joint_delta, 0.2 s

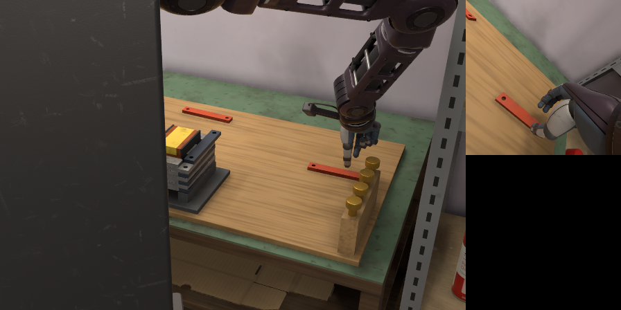R joints 41 82 -96 91 4 -27 112, 350 -495 58, 0 0 -100, 86 -52 0, 28, tips 13 19 105, 20 60 105, 5 60 105, -8 34 56, -17 33 50. Torso joints 798. Base. Camera -683 -96 700, 85 -14 -51, -16 -99 1

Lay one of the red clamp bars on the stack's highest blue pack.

R489486502485483499518501t500500500i500500500m500500500r500500500l500500500 B500500500
